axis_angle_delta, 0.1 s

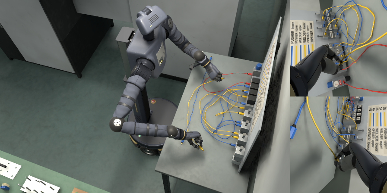R 492 -445 100, 62 -36 -70, 50 87 0, 1, tips 16 36 124, 16 59 126, 7 45 63, -10 43 56, -22 42 51. L 508 71 132, 64 32 -70, -45 89 0, 1, tips 16 -36 124, 16 -59 126, 6 -45 63, -10 -43 56, -22 -41 51. Base. Camera 582 -1163 1689, -27 50 -82, 94 34 -11

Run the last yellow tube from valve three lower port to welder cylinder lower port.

right position: 1.4 0.2 0.0; rotation: 0.12 -0.08 0.99 3.5; gripper: 0.0; thumb: 0.1 1.4 -0.5; index: 0.2 -1.5 -0.5; middle: 0.0 0.0 0.0; ring: 0.0 0.0 0.0; little: 0.0 0.0 0.0
left position: 1.4 -1.4 -0.3; rotation: 0.00 0.00 -1.00 4.0; gripper: 0.0; thumb: 0.1 -1.5 -0.5; index: 0.2 1.5 -0.5; middle: 0.0 0.0 0.0; ring: 0.0 0.0 0.0; little: 0.0 0.0 0.0
base: 0.0 0.0 0.0
